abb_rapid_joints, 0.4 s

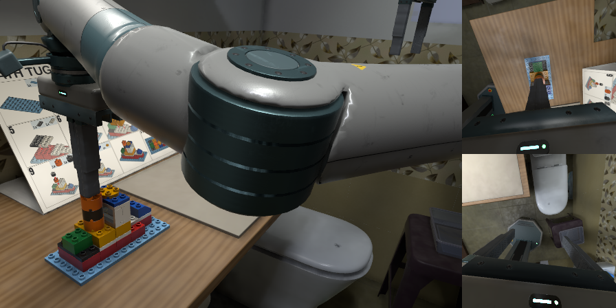R joints 124 41 -83 121 -52 100 -94, 405 -169 322, 0 0 -100, 0 -100 0, 128. L joints 87 78 -75 84 -92 102 -71, 521 655 125, 1 1 -100, 97 24 1, 0. Torso joints 671. Camera 32 829 385, 66 -65 -38, -68 -73 5
T_ROB_R: MoveAbsJ [124.0,40.6,-83.1,121.5,-52.2,99.9,-94.1], vmax, fine, tool0;
T_ROB_R: g_MoveTo 128.0;
T_ROB_L: MoveAbsJ [87.5,78.3,-74.7,83.9,-92.2,102.3,-71.2], vmax, fine, tool0;
T_ROB_L: g_MoveTo 0.0;
Set_torso [671.4];

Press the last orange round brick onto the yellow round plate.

T_ROB_R: MoveAbsJ [124.2,40.6,-83.0,121.4,-52.0,100.0,-94.1], vmax, fine, tool0;
T_ROB_L: MoveAbsJ [88.8,77.8,-73.8,83.5,-92.1,104.7,-71.1], vmax, fine, tool0;
T_ROB_L: g_MoveTo 1.5;
Set_torso [670.3];
